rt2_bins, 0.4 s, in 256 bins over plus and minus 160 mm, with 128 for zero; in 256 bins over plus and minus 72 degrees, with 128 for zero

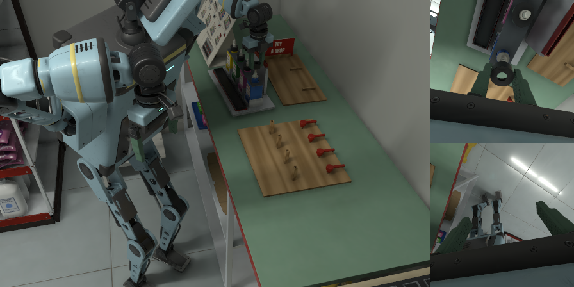R 356 -244 428, 0 0 -100, 0 -100 0, 110. L 208 513 207, 0 0 -100, 48 88 0, 35. Base. Camera 888 -787 1091, -42 62 -67, 83 56 0

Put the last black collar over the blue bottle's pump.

0 128 128 128 128 128 128 0 126 129 127 128 128 129 196 128 128 128
